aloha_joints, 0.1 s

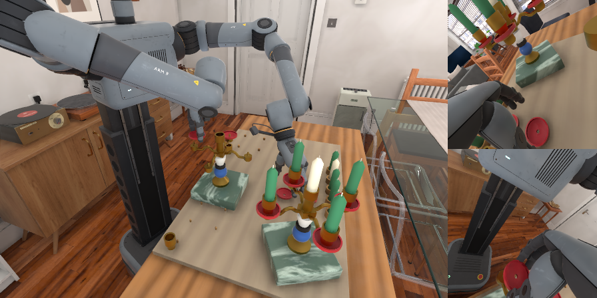R joints 104 52 -110 104 -32 66 74, 369 -8 221, -1 -1 -100, -86 50 0, 43, tips 17 12 124, 26 73 125, 6 71 124, -14 43 56. L joints 82 58 -104 85 -102 24 -148, 618 131 72, 1 0 -100, -91 41 -1, 91, tips 17 7 124, 28 -100 125, 6 -100 125, -13 -40 66. Torso joints 742. Base. Camera 869 -441 567, -57 63 -53, 75 67 -1
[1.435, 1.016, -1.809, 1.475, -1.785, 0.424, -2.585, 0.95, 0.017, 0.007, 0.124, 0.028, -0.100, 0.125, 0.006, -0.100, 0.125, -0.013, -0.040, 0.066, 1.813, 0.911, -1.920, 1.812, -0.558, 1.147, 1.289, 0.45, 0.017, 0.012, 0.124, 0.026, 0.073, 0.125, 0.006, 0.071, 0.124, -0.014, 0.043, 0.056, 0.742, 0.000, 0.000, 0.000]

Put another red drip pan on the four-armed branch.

[1.427, 1.005, -1.809, 1.465, -1.796, 0.417, -2.573, 0.94, 0.017, 0.006, 0.124, 0.028, -0.099, 0.125, 0.006, -0.099, 0.125, -0.013, -0.040, 0.066, 1.811, 0.915, -1.922, 1.819, -0.562, 1.143, 1.288, 0.30, 0.018, 0.031, 0.122, 0.025, 0.064, 0.123, 0.006, 0.065, 0.123, -0.013, 0.042, 0.057, 0.742, 0.000, 0.000, 0.000]
